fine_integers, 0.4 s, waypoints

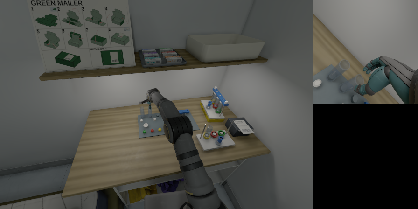R 708 133 132, 7 0 -100, 99 8 7, 43, tips 13 11 104, 18 67 105, 4 68 105. Base. Camera 25 150 710, 76 -8 -64, -10 -99 0
70826,13283,13219,20911,22723,828,4316,1272,1136,10442,1765,6662,10499,387,6762,10495,0,0,0

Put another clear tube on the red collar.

70821,13250,9416,20957,22772,740,4169,1277,1341,10443,1763,6567,10498,386,6665,10492,7,11,-1
